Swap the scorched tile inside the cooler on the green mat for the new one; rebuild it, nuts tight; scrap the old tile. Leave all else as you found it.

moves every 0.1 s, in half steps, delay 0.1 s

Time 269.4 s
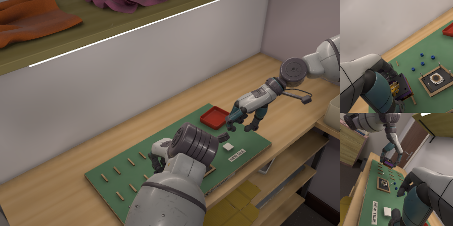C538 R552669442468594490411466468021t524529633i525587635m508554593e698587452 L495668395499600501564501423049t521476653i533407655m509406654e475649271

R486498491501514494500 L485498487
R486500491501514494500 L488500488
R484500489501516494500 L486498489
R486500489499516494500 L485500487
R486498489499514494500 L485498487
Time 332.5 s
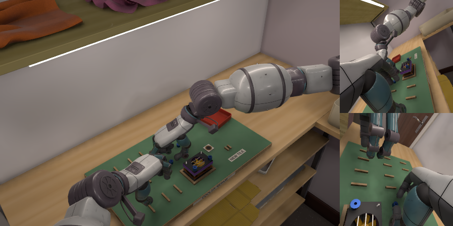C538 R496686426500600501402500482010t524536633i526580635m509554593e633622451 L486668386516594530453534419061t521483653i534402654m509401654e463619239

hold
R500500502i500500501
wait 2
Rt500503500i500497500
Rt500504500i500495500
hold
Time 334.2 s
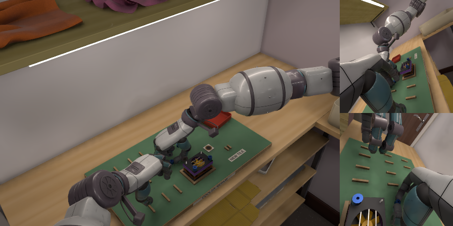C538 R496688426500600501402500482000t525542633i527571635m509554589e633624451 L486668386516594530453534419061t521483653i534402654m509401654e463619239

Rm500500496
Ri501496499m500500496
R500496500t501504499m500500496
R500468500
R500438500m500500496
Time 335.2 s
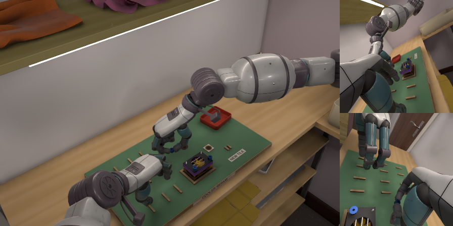C538 R497673426499600501402500482000t524542633i527571636m509554579e634618454 L486668386516594530453534419061t521483653i534402654m509401654e463619239

R546496463499500506500
R547500460497500507500
R541504468
R524512479498500502500
R510518490
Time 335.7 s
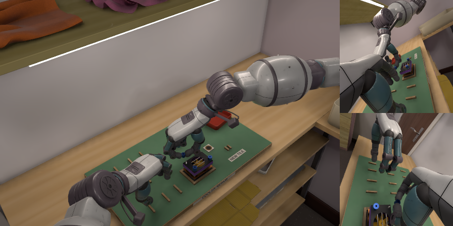C538 R506672418495600500402495483001t524542633i527571636m509556579e644619454 L486668386516594530453534419061t521483653i534402654m509401654e463619239

R502516498
R500506500
hold
hold
hold
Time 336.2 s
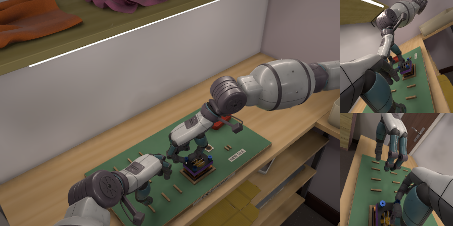C538 R508674416494600500402494483001t524542633i527571636m509556579e646621453 L486668386516594530453534419061t521483653i534402654m509401654e463619239

hold
R498502502
hold
hold
R500504500
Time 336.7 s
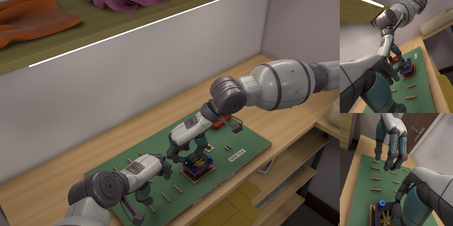C538 R507675417494600500402495483001t524542633i527571636m509556579e646621453 L486668386516594530453534419061t521483653i534402654m509401654e463619239

hold
R500506500
R500504500
R500504500
R500502500
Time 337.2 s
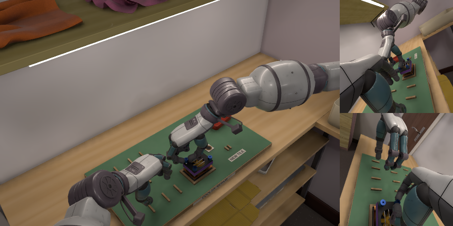C538 R507676417494600500402495483001t524542633i527571636m509556579e646621453 L486668386516594530453534419061t521483653i534402654m509401654e463619239

hold
hold
R500502500
R500504500
R500506500
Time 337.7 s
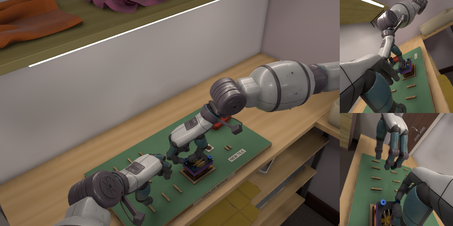C538 R507676417494600500402494483001t524542633i527571636m509556579e646621453 L486668386516594530453534419061t521483653i534402654m509401654e463619239

Ri501495498
R500502500
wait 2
Rt500502500i500498499
Rt500500501i499500500
Rt500499500i500501500
hold
Rt500499500i500501500
Rt500498500i500501500
Rt500494500i499506500m500500501
Rt500492500i499510500m500499506
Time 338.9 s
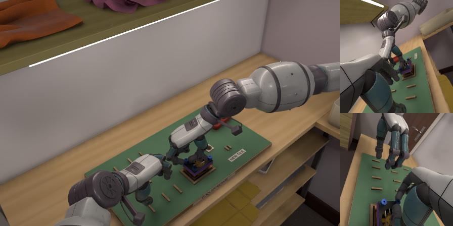C538 R507677417495600500402495483003t524540633i527572636m509556579e646622453 L486668386516594530453534419061t521483653i534402654m509401654e463619239

Rt500496500i499507500m500498509
R500500500t499500500m500498509
Rt500502500m500500507
Rm500501505
Ri500499500
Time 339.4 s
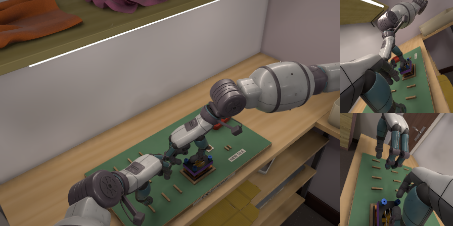C538 R507677417494600500402495483011t524536633i526581636m509554589e646622453 L486668386516594530453534419061t521483653i534402654m509401654e463619239

hold
Rm500500501
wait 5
R500478500
R500460502
R498458513e496472513
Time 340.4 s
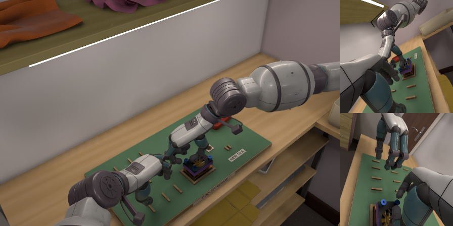C538 R507674417494600500402494483010t524536633i526580636m509554593e646621453 L486668386516594530453534419061t521483653i534402654m509401654e463619239

R496478523500500498500
R490490543
R487496560501500496500
R484498576501500496500
R482500585501500496500
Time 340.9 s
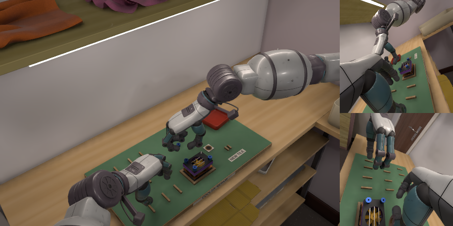C538 R506670426496600500402497483010t524536633i526580636m509554593e645616455 L486668386516594530453534419061t521483653i534402654m509401654e463619239

R482502583501500496500
R486502572
R490506553502500498500
R495514538e492494502
R496528519
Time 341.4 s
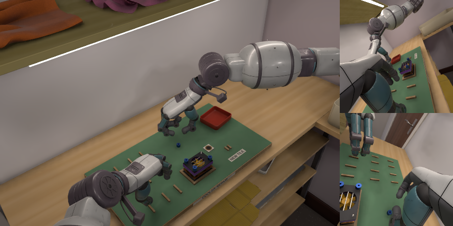C538 R502671444499600501402500482010t524536633i526580636m509554593e641614456 L486668386516594530453534419061t521483653i534402654m509401654e463619239

R498544511
R500560500
R502564500
R500544498500500500500
hold
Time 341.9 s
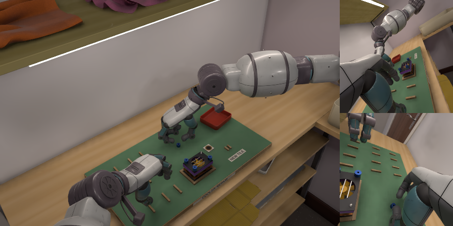C538 R502683446500600501402500482010t524536633i526580636m509554593e640618454 L486668386516594530453534419061t521483653i534402654m509401654e463619239

hold
hold
hold
R502516502
R505530503
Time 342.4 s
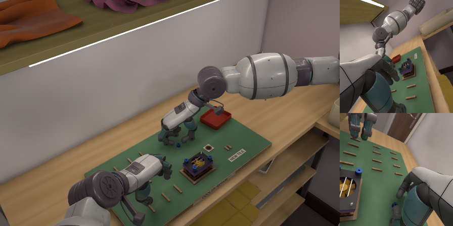C538 R502684445500600501402500482010t524536633i526580636m509554593e640619454 L486668386516594530453534419061t521483653i534402654m509401654e463619239

R504528501
hold
R500500500
hold
hold
Rt500503500i500496500
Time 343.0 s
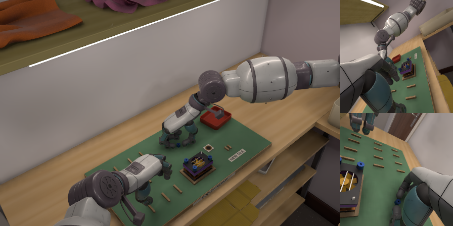C538 R502688446500600501402500482010t524536633i526580636m509554593e640620453 L486668386516594530453534419061t521483653i534402654m509401654e463619239

Rt500504500i500495500
Rt500504500i500495500
Rt500503500i501495500
Rt500503500i501495500
Rt500503500i501495500
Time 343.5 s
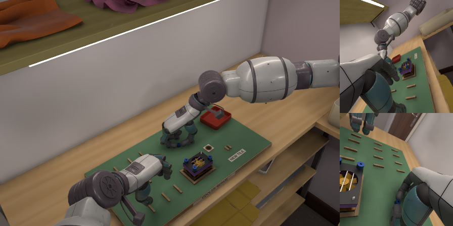C538 R502688446500600501402500482003t524540633i527573636m509554593e640620453 L486668386516594530453534419061t521483653i534402654m509401654e463619239

Rt500500499i500498500
Rt500501499i500498499m500500499
Rt500503498i500497498m500500496
hold
Rt501505499i501495498m500500496
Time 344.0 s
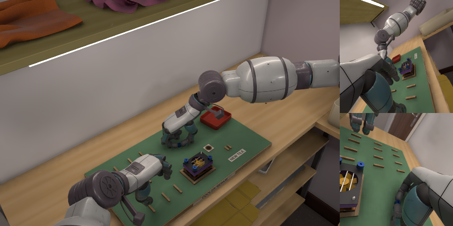C538 R502688446500600501402500482001t524541633i527571636m509555590e641621453 L486668386516594530453534419061t521483653i534402654m509401654e463619239

Rm500500496
Rm500500496
Rm500500496
Rm500500496
R500496500
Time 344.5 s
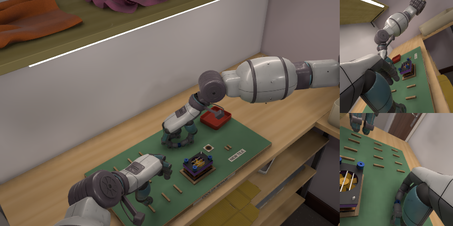C538 R502688446500600501402500482000t524542633i527570636m509555584e641621453 L486668386516594530453534419061t521483653i534402654m509401654e463619239

R500468500t500504498m500500496e500480508
R498438500
R498422500
R502434498m500501498
R508454490
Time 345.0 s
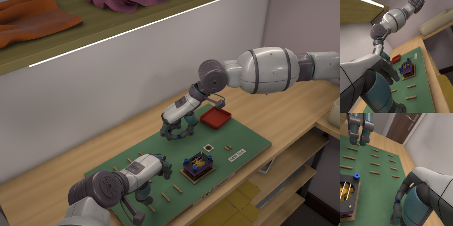C538 R502677446499600501402500482000t524542633i527570636m509555580e641616455 L486668386516594530453534419061t521483653i534402654m509401654e463619239

R517472482
R534488465498500502500
R548496452499500504500e551500500
R558498440499500504500e561500498
R561498435499500504500e562502496
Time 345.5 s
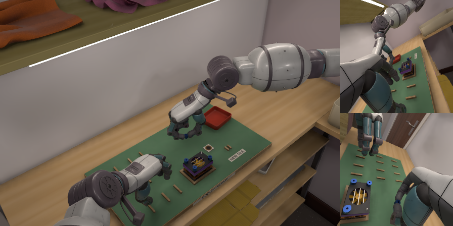C538 R510671438498600501402498482001t524542633i527570636m509556579e648614456 L486668386516594530453534419061t521483653i534402654m509401654e463619239

R554502443499500504500e554506496
R541508457
R522512475498500502500
R510518490
R502516498
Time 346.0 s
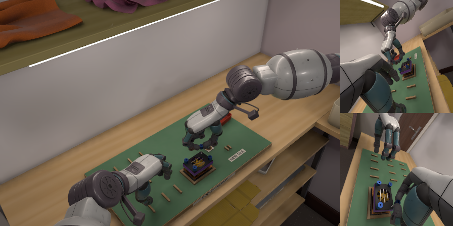C538 R520673427494600500402494483001t524542633i527570636m509556579e660615455 L486668386516594530453534419061t521483653i534402654m509401654e463619239

R500506500
hold
hold
hold
R500502500
hold
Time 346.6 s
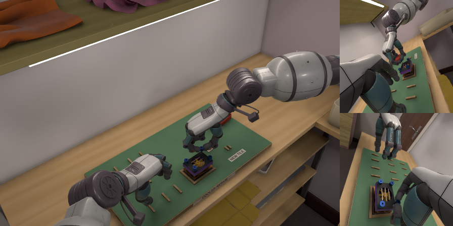C538 R520674427494600500402494483001t524542633i527570636m509556579e660616455 L486668386516594530453534419061t521483653i534402654m509401654e463619239

R500504500
R500504500
hold
R500504500
R500504500
